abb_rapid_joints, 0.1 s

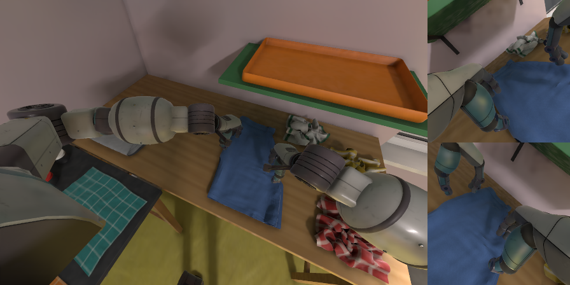R joints 75 44 -71 132 29 -84 65, 561 -45 92, -1 1 -100, 97 25 0, 61, tips 21 17 153, 30 99 155, 6 99 155. L joints 71 59 -66 129 29 -65 59, 623 159 92, 11 -5 -99, -96 24 -11, 61, tips 22 -17 153, 30 -99 155, 6 -99 155. Torso joints 459. Base. Head 26 52. Camera 195 33 631, 56 27 -78, 43 -90 0
T_ROB_R: MoveAbsJ [74.6,44.5,-70.9,132.2,28.6,-83.7,64.7], vmax, fine, tool0;
T_ROB_R: g_MoveTo 61.3;
T_ROB_R: Set_thumb [21.3,17.2,153.3];
T_ROB_R: Set_index [30.1,98.6,154.9];
T_ROB_R: Set_middle [5.7,99.0,154.9];
T_ROB_L: MoveAbsJ [71.4,58.8,-66.1,128.7,28.8,-64.7,58.5], vmax, fine, tool0;
T_ROB_L: g_MoveTo 61.4;
T_ROB_L: Set_thumb [21.6,-17.0,153.2];
T_ROB_L: Set_index [29.9,-98.6,154.6];
T_ROB_L: Set_middle [5.7,-99.0,154.7];
Set_torso [459.3];
Set_base [0.0,0.0,0.0];
Set_head [25.7,51.6];

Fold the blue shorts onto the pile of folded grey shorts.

T_ROB_R: MoveAbsJ [73.8,41.2,-70.7,129.9,25.2,-89.1,70.1], vmax, fine, tool0;
T_ROB_R: g_MoveTo 61.7;
T_ROB_R: Set_thumb [21.5,16.8,153.3];
T_ROB_R: Set_index [30.1,98.9,154.9];
T_ROB_R: Set_middle [5.7,99.1,154.9];
T_ROB_L: MoveAbsJ [70.7,56.9,-65.8,130.0,28.3,-73.8,64.7], vmax, fine, tool0;
T_ROB_L: g_MoveTo 61.9;
T_ROB_L: Set_thumb [21.8,-16.6,153.2];
T_ROB_L: Set_index [29.8,-99.2,154.6];
T_ROB_L: Set_middle [5.8,-99.2,154.7];
Set_base [0.0,-0.1,0.0];
